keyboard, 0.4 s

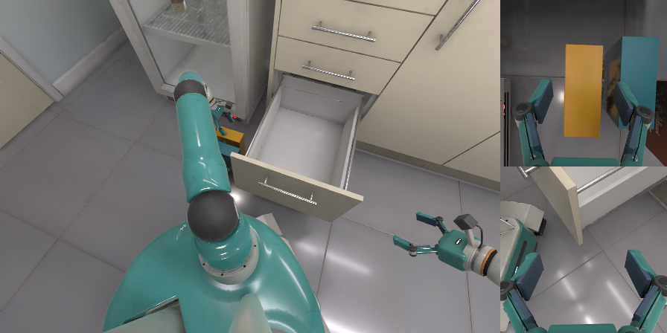R 429 580 119, -44 67 60, 81 1 59, 96. L -107 782 630, 46 87 -18, -37 0 -93, 74. Camera 1034, 0 88 47, 100 0 0

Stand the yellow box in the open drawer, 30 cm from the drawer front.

L> f35 q1
